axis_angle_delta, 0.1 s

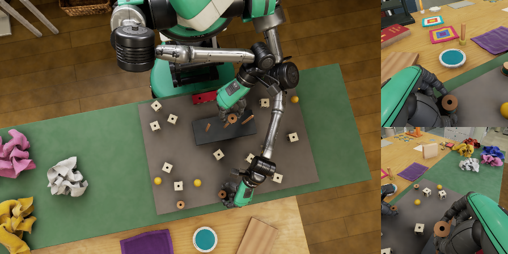R 485 40 1033, 48 9 -87, 18 -98 -1, 13, tips 15 28 124, 16 66 125, 6 45 63, -10 42 56, -22 41 51. L 741 -13 830, -8 -50 -86, -99 16 -1, 22, tips 15 -21 124, 15 -72 126, 6 -44 74, -10 -40 66, -22 -39 59. Base. Camera 602 -119 1865, -13 3 -99, 19 98 0

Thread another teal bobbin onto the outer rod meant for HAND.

right position: 0.1 0.0 -0.5; rotation: 0.27 -0.94 0.22 0.1; gripper: 0.0; thumb: 0.1 1.1 -0.3; index: 0.1 -1.0 -0.3; middle: 0.0 0.0 0.0; ring: 0.0 0.0 0.0; little: 0.1 -0.1 0.0
left position: -0.1 -0.2 -0.5; rotation: 0.40 -0.37 0.84 0.1; gripper: 1.6; thumb: 0.0 -0.4 0.0; index: 0.0 0.5 0.0; middle: 0.0 0.0 -0.1; ring: 0.0 0.0 0.0; little: 0.0 0.0 0.0
base: 0.0 0.0 0.0
